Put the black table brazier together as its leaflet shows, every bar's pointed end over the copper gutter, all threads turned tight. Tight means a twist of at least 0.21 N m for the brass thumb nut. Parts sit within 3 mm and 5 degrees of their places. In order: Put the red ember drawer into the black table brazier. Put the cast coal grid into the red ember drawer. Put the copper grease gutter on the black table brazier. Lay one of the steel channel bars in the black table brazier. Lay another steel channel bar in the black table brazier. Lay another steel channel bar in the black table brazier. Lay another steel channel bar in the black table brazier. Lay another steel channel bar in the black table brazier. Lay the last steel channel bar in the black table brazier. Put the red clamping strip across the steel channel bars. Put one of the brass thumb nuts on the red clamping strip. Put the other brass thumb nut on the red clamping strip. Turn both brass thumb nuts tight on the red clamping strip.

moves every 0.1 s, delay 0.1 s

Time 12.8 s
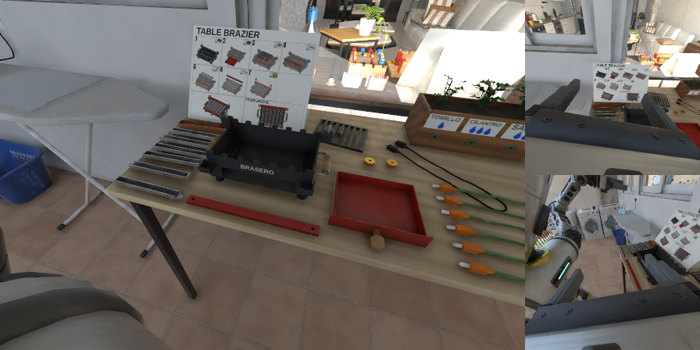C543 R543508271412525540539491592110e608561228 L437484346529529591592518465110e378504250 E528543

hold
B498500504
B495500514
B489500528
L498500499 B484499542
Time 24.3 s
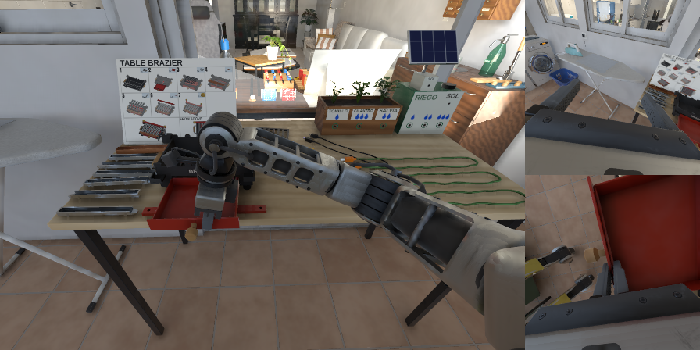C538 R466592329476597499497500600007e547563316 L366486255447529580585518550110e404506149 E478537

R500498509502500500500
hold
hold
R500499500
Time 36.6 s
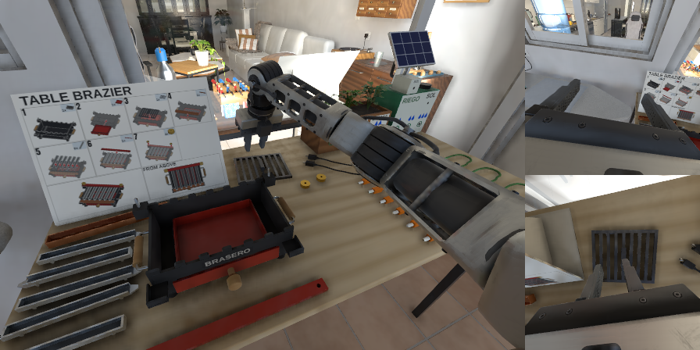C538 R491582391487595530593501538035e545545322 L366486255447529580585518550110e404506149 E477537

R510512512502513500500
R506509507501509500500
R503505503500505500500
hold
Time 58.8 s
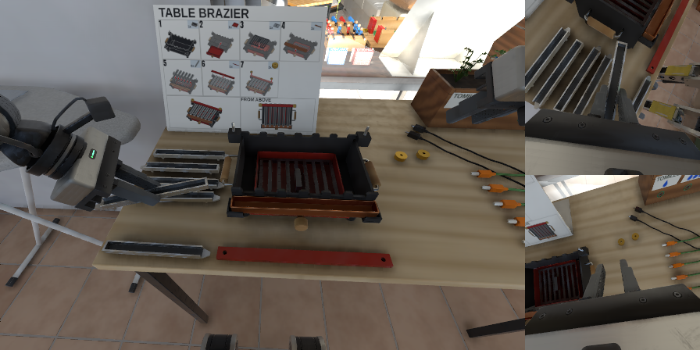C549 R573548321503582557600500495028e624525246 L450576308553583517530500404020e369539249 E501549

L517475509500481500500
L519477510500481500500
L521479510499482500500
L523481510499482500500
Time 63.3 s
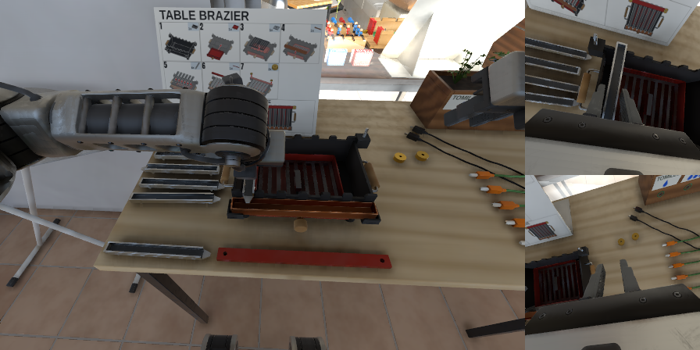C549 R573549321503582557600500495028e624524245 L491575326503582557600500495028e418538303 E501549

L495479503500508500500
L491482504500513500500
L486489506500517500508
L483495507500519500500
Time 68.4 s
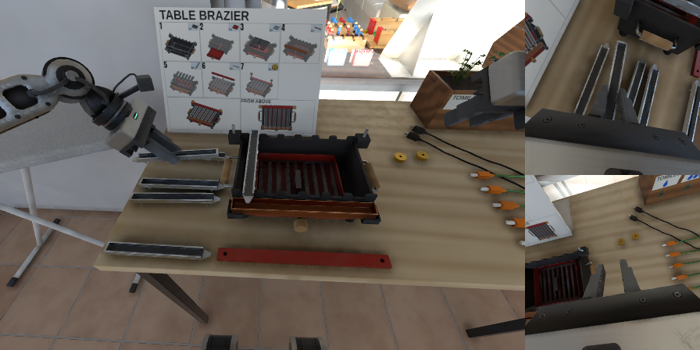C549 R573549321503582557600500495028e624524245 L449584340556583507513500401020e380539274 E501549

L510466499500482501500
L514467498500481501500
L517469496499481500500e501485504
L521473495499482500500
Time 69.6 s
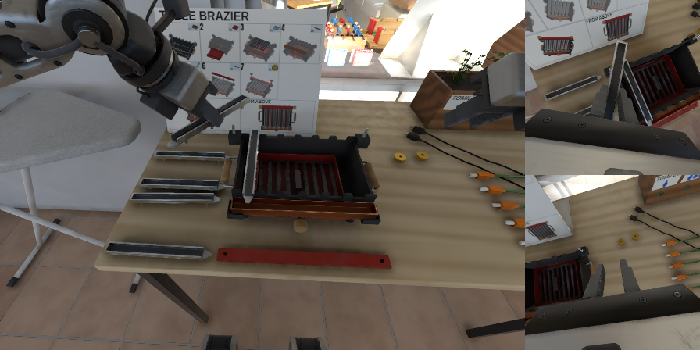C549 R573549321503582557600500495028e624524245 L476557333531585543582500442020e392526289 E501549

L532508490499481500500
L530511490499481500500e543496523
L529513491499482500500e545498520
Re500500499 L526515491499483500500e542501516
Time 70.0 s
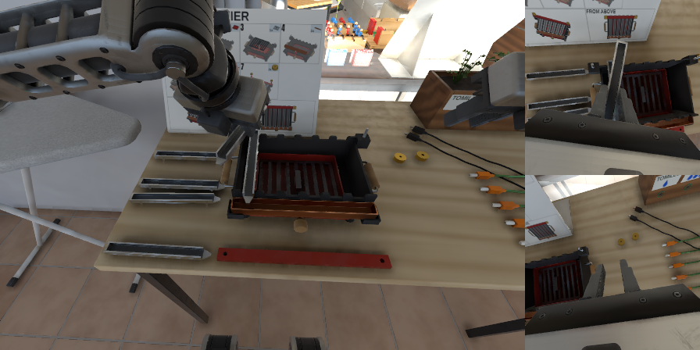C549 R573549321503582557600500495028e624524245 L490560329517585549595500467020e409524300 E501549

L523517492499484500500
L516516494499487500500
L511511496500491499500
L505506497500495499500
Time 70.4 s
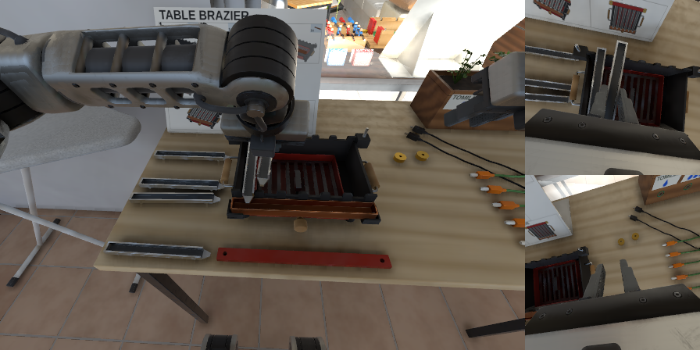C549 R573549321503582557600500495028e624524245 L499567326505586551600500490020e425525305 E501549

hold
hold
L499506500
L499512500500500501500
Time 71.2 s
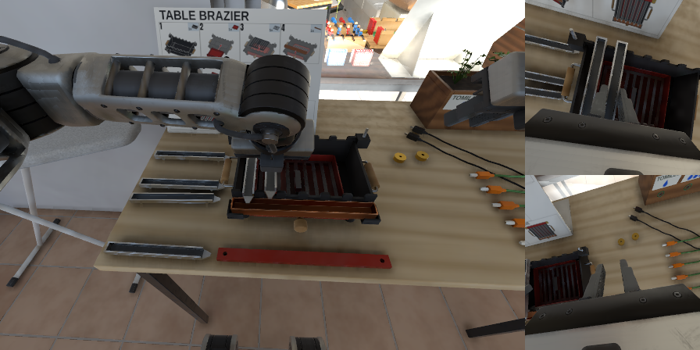C549 R573549321503582557600500495028e624524245 L500573325502586551600501495020e428529306 E501549

L500504502502500500500
L500503502503500500500
L500502501503500500500
L500502501503500500500
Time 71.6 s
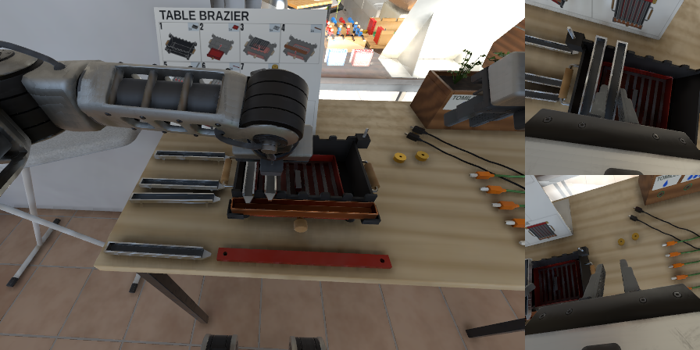C549 R573549321503582557600500495028e624524245 L500575326502585553600500495020e427530306 E501549

L500502500503500500500
L500502499503500500500
hold
hold
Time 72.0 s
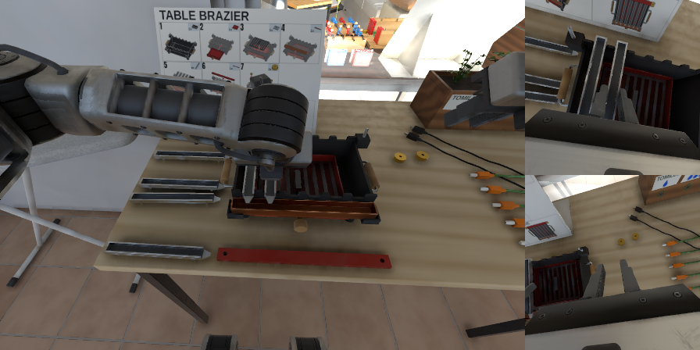C549 R573549321503582557600500495028e624524245 L500576326503582557600500495020e428531306 E501549

hold
L500501500500500500510
L500501500500500500508
hold
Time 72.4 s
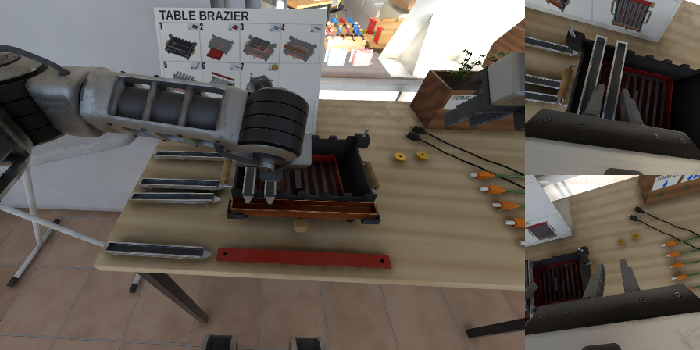C549 R573549321503582557600500495028e624524245 L500576326503582557600501495029e428531306 E501549

hold
L500499500
L500493500
L500486500500499500500
L498479501500496500500
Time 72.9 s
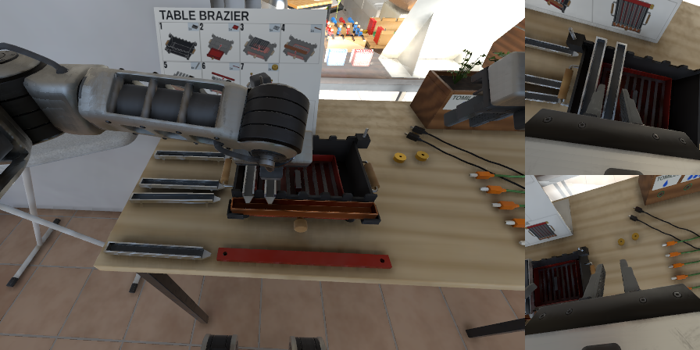C549 R573549321503582557600500495028e624524245 L500574326503582557600500495028e428530306 E501549

L496475502499493500508
L493475503499489500500e504476500
Re501500499 L489477505499486500500e503470499
L483481508499484500500e497474498
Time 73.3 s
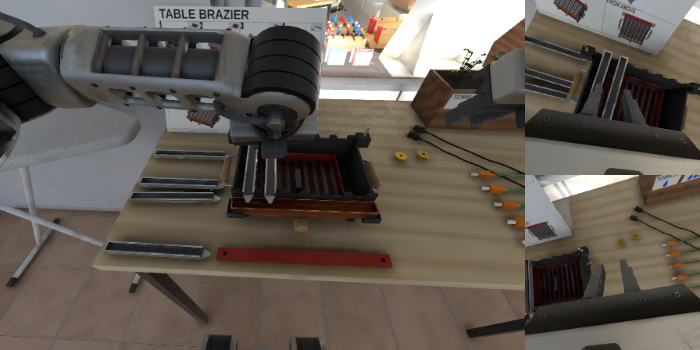C549 R573548321503582557600500495028e624524245 L498563327495582557600500508036e429522306 E501549

L480486511499483499500e495478497
L477493513498482500500e493481496
L475495513498482500500e492481495
L474498513499482500500e491484495
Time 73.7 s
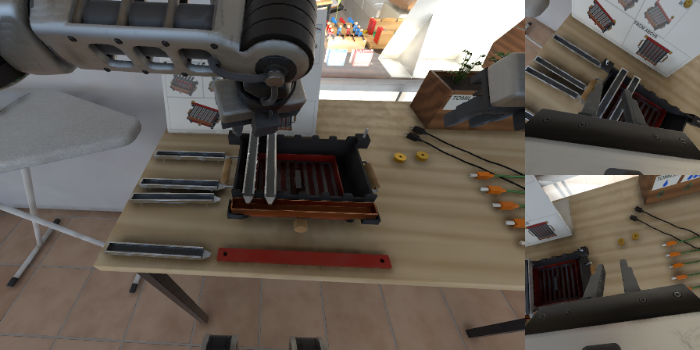C549 R573549321503582557600500495028e624524245 L489559332482584551594500533036e427513305 E501549

L474501513499482499500e492486495
L475504513499482499500e493488495
L475506513499482499500e494490496
L475508513499482499500e494497498
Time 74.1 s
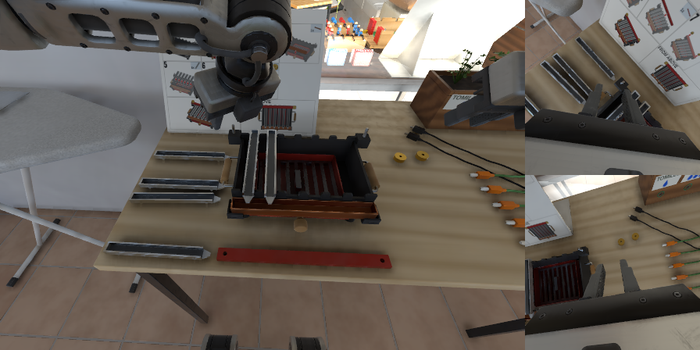C549 R573549321503582557600500495028e624524245 L478560337470585544582500557036e424507303 E501549

L475508513499482499500
L476511512499482500500
L477512512499482499500
L477513511499482499500
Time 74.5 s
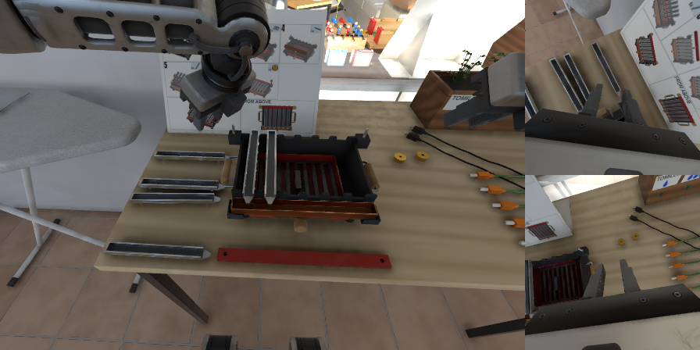C549 R573549321503582557600500495028e624524245 L468564343460586533564500577036e421508302 E501549

L478514511499482499500
L479516510500482499500
L481518509500482499500
L483520508500483499500
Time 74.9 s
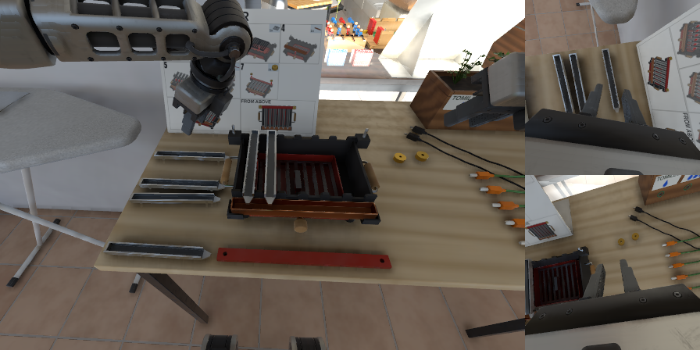C549 R573549321503582557600500495028e624524245 L458571347455587520540500591036e420513303 E501549

L485521507499483499500
L488521506500483499500
L491521504500485499500
L495518502500488499500
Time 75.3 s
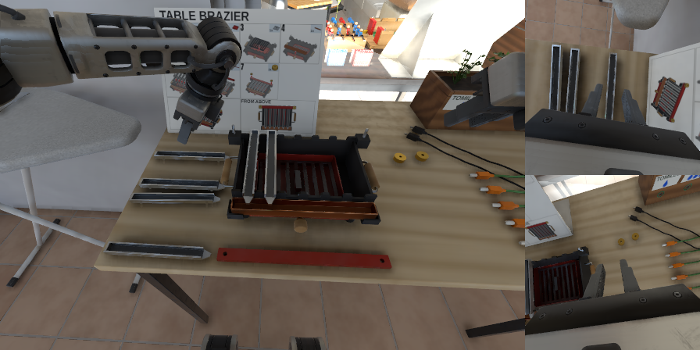C549 R573549321503582557600500495028e624524245 L452580350452588507516500599036e421518304 E501549

L497513501500492499500
L499506500500496499500
hold
L500500500
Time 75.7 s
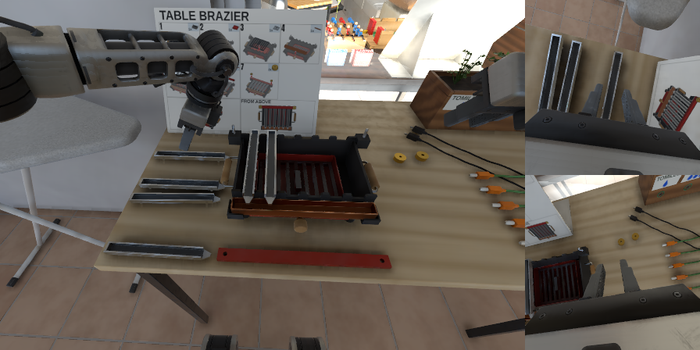C549 R573549321503582557600500495028e624524245 L451584351453588502505500600036e422522305 E501549

hold
L500501500
L500507500
L501514500
L501519500
L500521501
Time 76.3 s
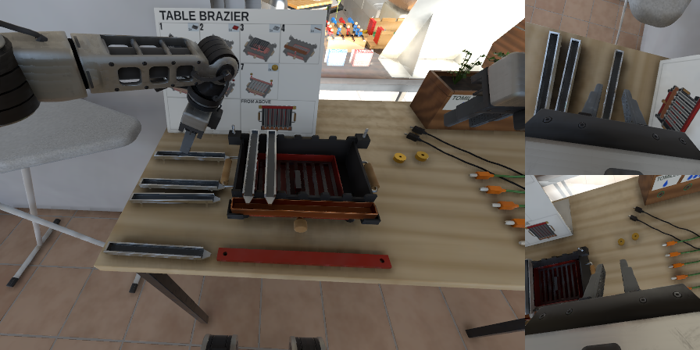C549 R573549321503582557600500495028e624524245 L451587351453588502505500600036e422524305 E501549

L500520500
L500516500
L500510500
L500505500
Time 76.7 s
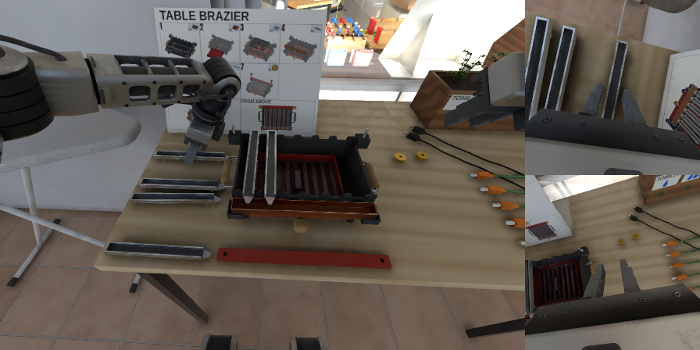C549 R573549321503582557600500495028e624524245 L451596351453588502505500600036e423528305 E501549

hold
hold
L500500500500500500464
hold
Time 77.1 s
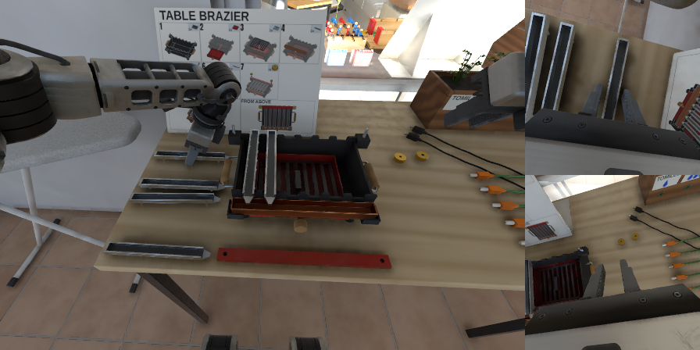C549 R573549321503582557600500495028e624524245 L451597351453588502506500600036e423529305 E501549

hold
hold
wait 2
L500493500
L500486500
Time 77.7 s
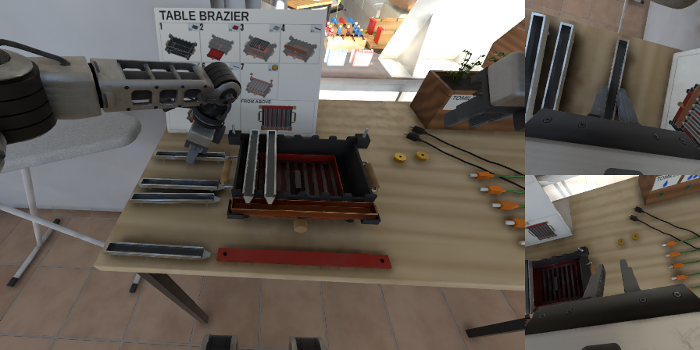C549 R573549321503582557600500495028e624524245 L451597351453588502505500600020e423529305 E501549

L500477500
L500470500
L500466501
L500464500
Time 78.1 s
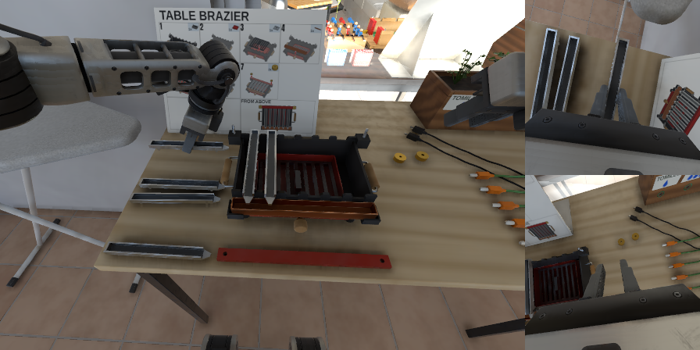C549 R573549321503582557600500495028e624524245 L451586351453588502506500600020e422524305 E501549

L501465500500501500500
L502466500500504500500e499474496
L505469498500509500500e500473496
L509472497500513500500e499477495
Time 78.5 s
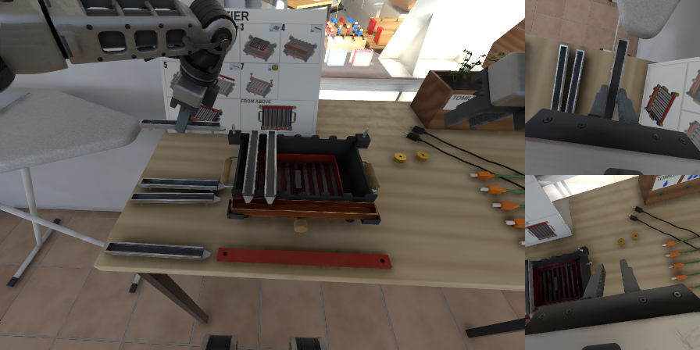C549 R573549321503582557600500495028e624524245 L452571351454589504510500600020e421515304 E501549

L513477495500516500500
L518481493500517499500
L522485491499518499500
L524488490499518499500
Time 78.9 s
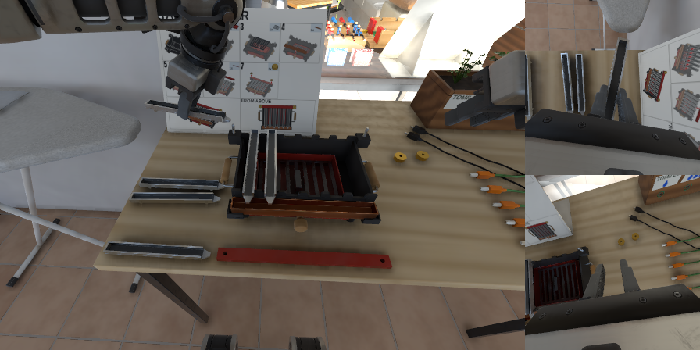C549 R573549321503582557600500495028e624524245 L458562348457589515533500594020e421507302 E501549

L526492489500518499500
L526494489500518499500
L527496489499518499500
L527498489499518499500
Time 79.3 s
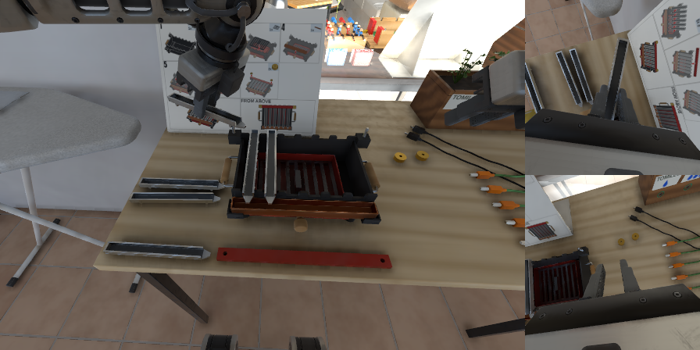C549 R573549321503582557600500495028e624524245 L469559343464590526558500582020e422505302 E501549

L527500488500519499500
L527500488500519500500
L527501488499518500500
L527502488499518499500
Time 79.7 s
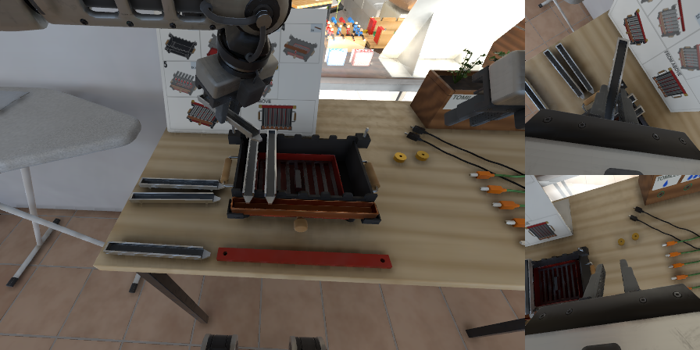C549 R573549321503582557600500495028e624524245 L481559338473590534578500562020e425504302 E501549

L527504487499518499500
L527504487499518499500
L528505488499518500500
L527506488499518500500
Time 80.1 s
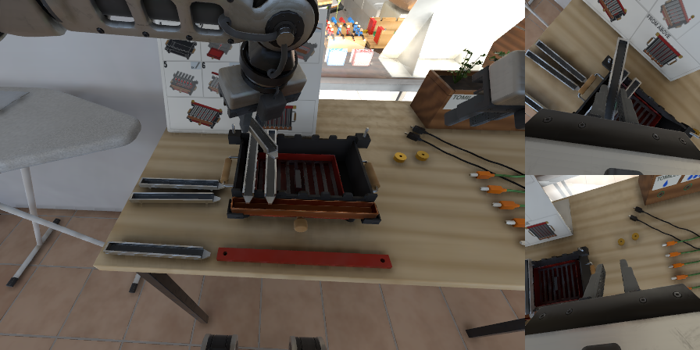C549 R573549321503582557600500495028e624524245 L493560333484591538592500539020e429504303 E501549

L527507487499519499500
L526508487499518499500
L524510488499517500500e510503502
L521511490499516500500e509504502
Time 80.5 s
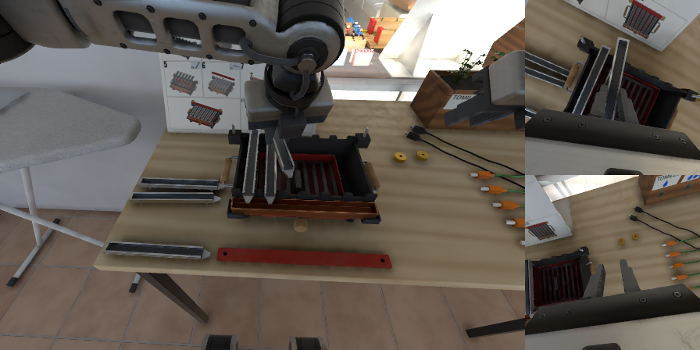C549 R573549321503582557600500495028e624524245 L504564327495592540599500513020e434506304 E501549

L515510493500513500500e506503501
L510508495500509500500
L505504497500505500500
hold
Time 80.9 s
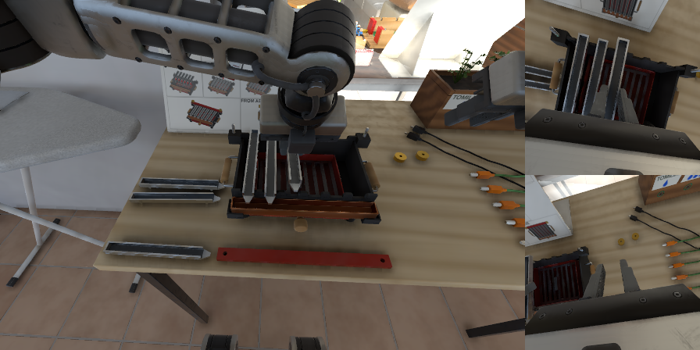C549 R573549321503582557600500495028e624524245 L510568324501592540600500496020e438508305 E501549

hold
hold
L500506500
L500512501
L500513500
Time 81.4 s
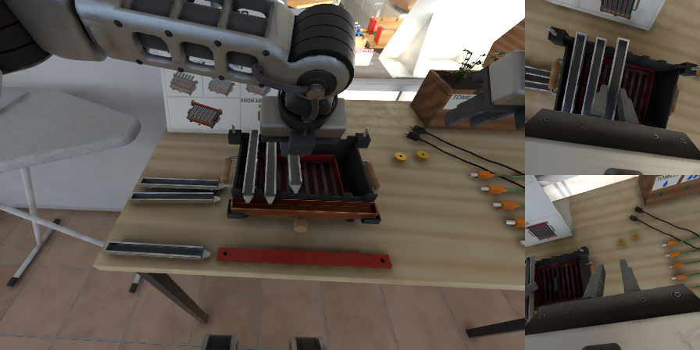C549 R573549321503582557600500495028e624524245 L510569324502592540600500495020e438508305 E501549

L500510500
L500507500
L500505502501500499500
L500503503502500499500
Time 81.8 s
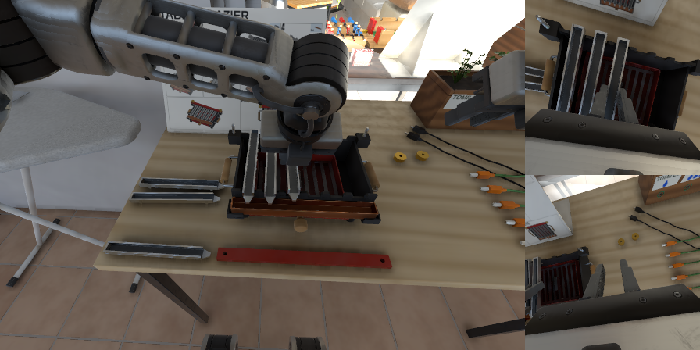C549 R573549321503582557600500495028e624524245 L510574325502592540600500495020e438511306 E501549

L499502503503500500500
L500502502503500500500
L500502500503500500500
L500502500503500500500
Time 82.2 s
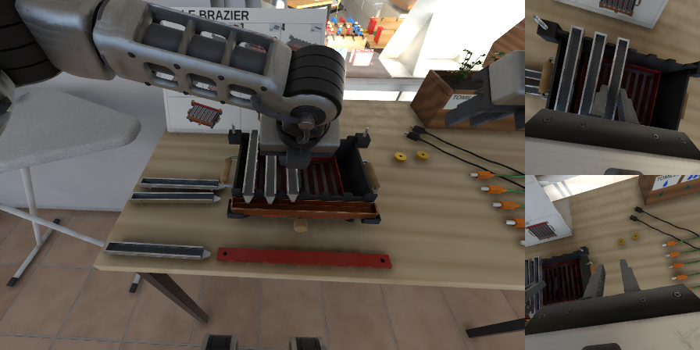C549 R573549321503582557600500495028e624524245 L510575326502590543600500495020e438512306 E501549

L500502499503500500500
hold
hold
hold
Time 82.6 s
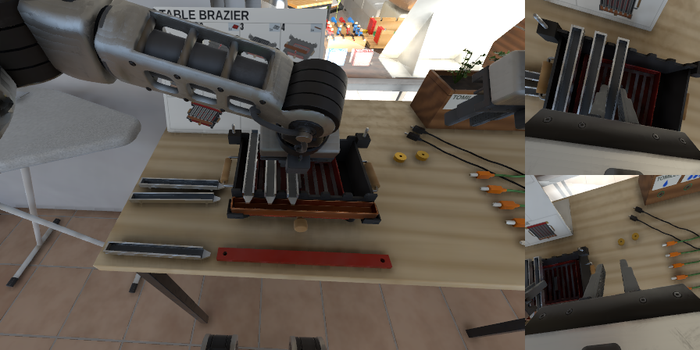C549 R573549321503582557600500495028e624524245 L510576325502588547600500495020e438512306 E501549

L500500500500500500510
L500500500500500500508
hold
hold
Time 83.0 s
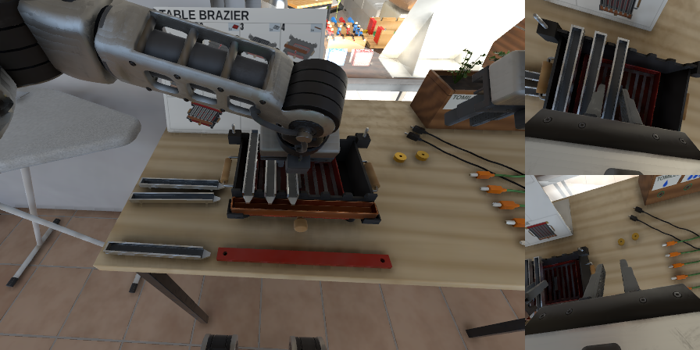C549 R573549321503582557600500495028e624524245 L510576325502588547600500495028e438512306 E501549

R496498499500498500508 L500497500
R488494497500495500500 L499491500
R475491494500491500500 L495482500
R463491492500487500500 L488474500501500500500
R454495490500485500500 L477472499
